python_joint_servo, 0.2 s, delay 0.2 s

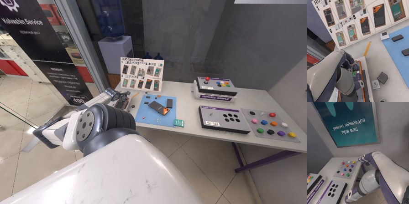R joints 79 54 -66 139 -147 88 -43, 528 -133 417, 58 58 -57, 73 -68 7, 96, tips 15 -12 123, 21 106 124, 4 106 125, -13 107 122, -28 104 102. L joints -53 38 50 98 40 -41 41, 230 707 53, 18 0 -98, -50 -86 -9, 3, tips 18 -34 106, 18 -58 109, 6 -44 65, -10 -43 58, -22 -41 52. Torso joints 811. Base. Head 57 46. Camera 93 68 671, 37 58 -72, 84 -54 0
right.servo_j([1.381, 0.935, -1.157, 2.419, -2.566, 1.542, -0.748])
right.gripper.move(0.096)
right.move_thumb(0.015, -0.012, 0.123)
right.move_index(0.021, 0.106, 0.124)
right.move_middle(0.004, 0.106, 0.125)
right.move_ring(-0.013, 0.107, 0.122)
right.move_little(-0.028, 0.104, 0.102)
left.servo_j([-0.922, 0.661, 0.879, 1.714, 0.706, -0.722, 0.715])
left.gripper.move(0.003)
left.move_thumb(0.018, -0.034, 0.106)
left.move_index(0.018, -0.058, 0.109)
left.move_middle(0.006, -0.044, 0.065)
left.move_ring(-0.010, -0.043, 0.058)
left.move_little(-0.022, -0.041, 0.052)
torso.move(0.811)
base.move(0.000, 0.000, 0.000)
head.move(1.002, 0.804)

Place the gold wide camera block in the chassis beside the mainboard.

right.servo_j([1.377, 0.936, -1.159, 2.419, -2.571, 1.540, -0.747])
left.servo_j([-0.908, 0.741, 0.919, 1.359, 1.333, -0.576, -0.120])
left.gripper.move(0.000)
left.move_thumb(0.018, -0.038, 0.104)
left.move_index(0.019, -0.053, 0.106)
left.move_middle(0.006, -0.045, 0.066)
left.move_ring(-0.010, -0.042, 0.058)
torso.move(0.813)
